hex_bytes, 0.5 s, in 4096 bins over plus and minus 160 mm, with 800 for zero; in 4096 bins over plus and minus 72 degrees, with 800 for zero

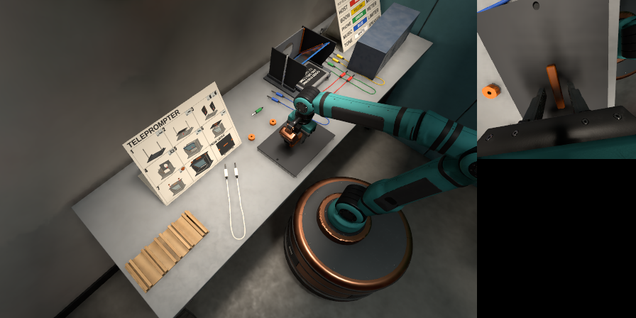R 256 1011 760, 0 100 0, 72 0 -69, 42. Base. Camera 1058, 0 84 54, 100 0 0

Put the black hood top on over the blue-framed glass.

8008068528008008009ED800800800
